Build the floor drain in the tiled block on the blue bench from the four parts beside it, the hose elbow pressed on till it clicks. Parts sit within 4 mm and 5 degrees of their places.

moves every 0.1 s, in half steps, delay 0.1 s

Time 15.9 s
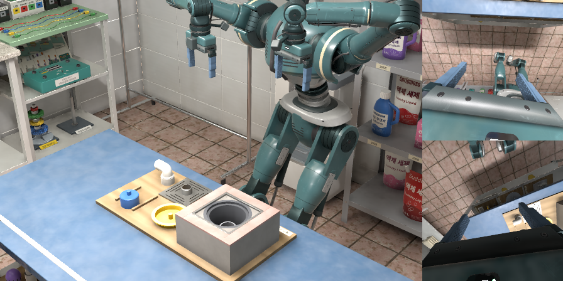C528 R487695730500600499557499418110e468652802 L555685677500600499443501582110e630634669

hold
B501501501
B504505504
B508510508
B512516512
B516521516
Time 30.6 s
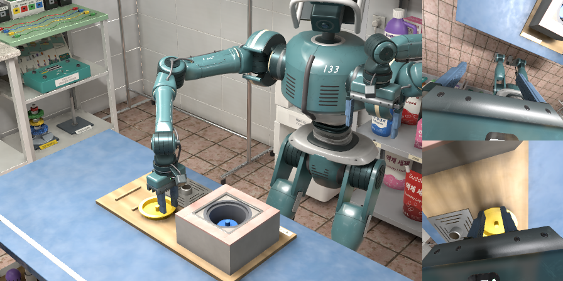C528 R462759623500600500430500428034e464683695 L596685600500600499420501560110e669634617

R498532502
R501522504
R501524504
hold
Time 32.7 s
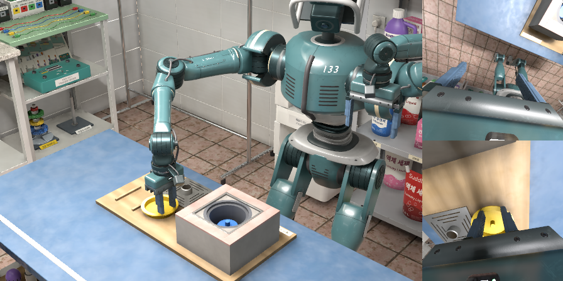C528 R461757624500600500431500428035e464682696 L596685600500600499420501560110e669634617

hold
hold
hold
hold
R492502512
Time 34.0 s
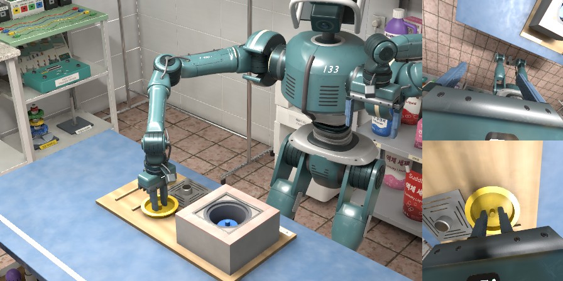C528 R455764633500600500430500428015e461683703 L596685600500600499420501560110e669634617

R500502500
hold
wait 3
R500482500
R504458497
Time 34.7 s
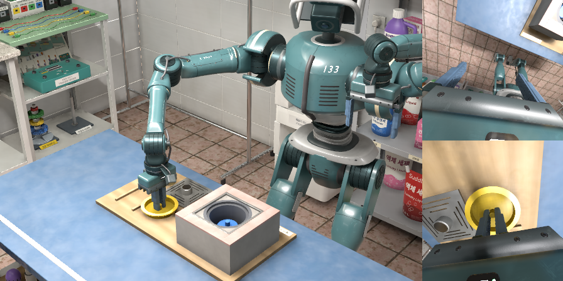C528 R455763633500600500430500428011e461683704 L596685600500600499420501560110e669634617

R512426489
R524408479
R544406465
R562418451
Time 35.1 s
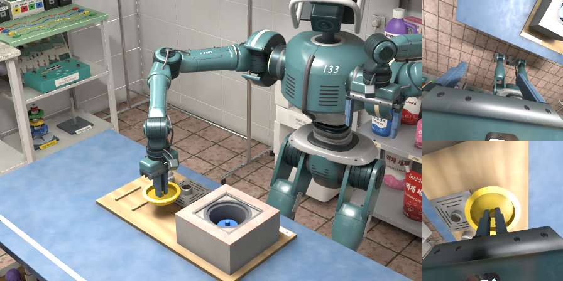C528 R460746629500600500430500428011e461676703 L596685600500600499420501560110e669634617

R576436442
R583450435e533472439
R588464430e541476429
R590474427
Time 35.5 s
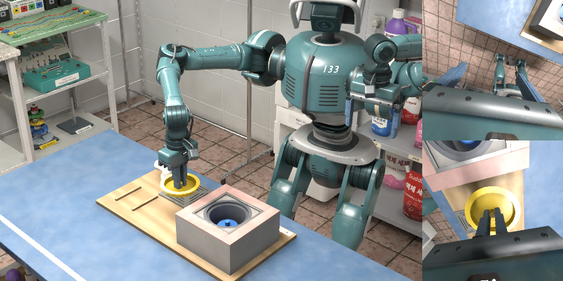C528 R477734616500600500430501428011e468670690 L596685600500600499420501560110e669634617

R592484427498500500500
R592490429
R590498429
R585506434
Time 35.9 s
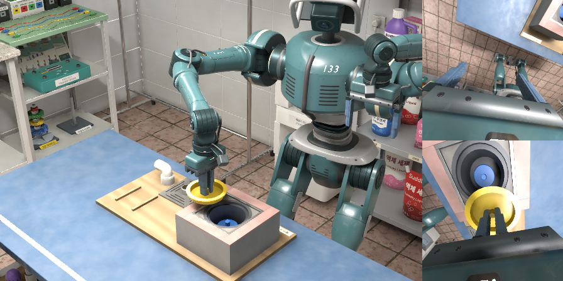C528 R496732601500600500430500428011e480670674 L596685600500600499420501560110e669634617

R562518451
R535526471
R514522487
R505512497
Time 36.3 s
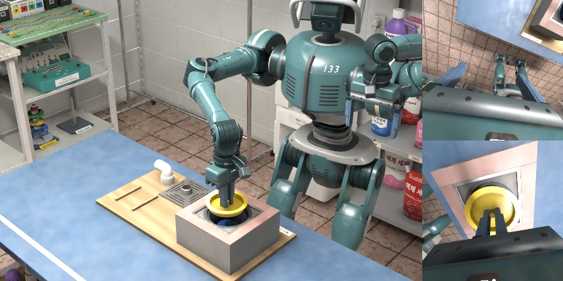C528 R505736593500600500430500428011e488673666 L596685600500600499420501560110e669634617

R500504500
hold
R498500500
hold
hold
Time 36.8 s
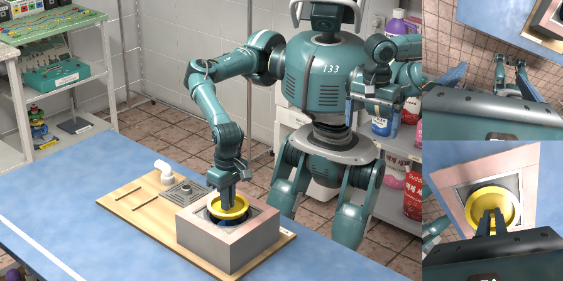C528 R505737593500600500430500428011e488673666 L596685600500600499420501560110e669634617

hold
R500512500
R498524500
R500530502
R500526500
R500524500
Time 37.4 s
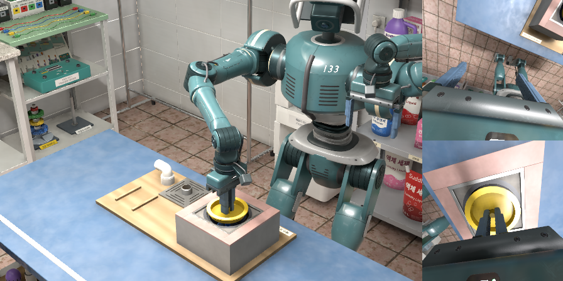C528 R505741594500600500430500428011e487676666 L596685600500600499420501560110e669634617

R500524500
R500518500
R500510500
hold
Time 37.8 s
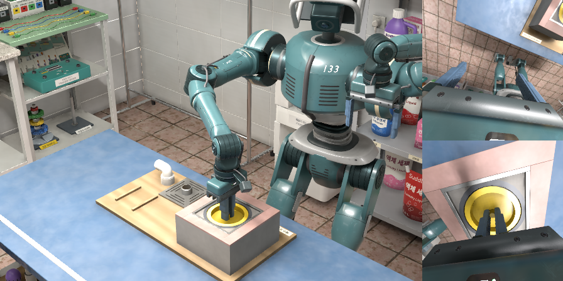C528 R505746593500600500430500428011e488678666 L596685600500600499420501560110e669634617

hold
R500502500500500500515
hold
hold
